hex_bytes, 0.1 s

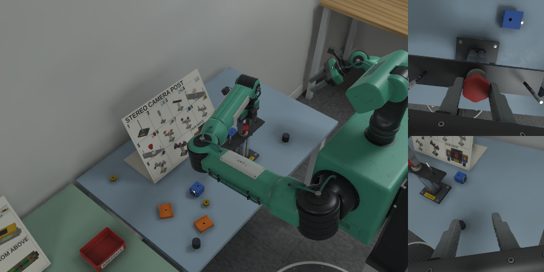R 441 1187 1457, -74 67 5, 6 0 100, 48. L 154 1257 1280, 0 100 -1, 70 0 72, 38. Base. Camera 1444, 0 71 70, 100 0 0

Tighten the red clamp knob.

8008008008008008009128008008008037FFA7AC28800800800
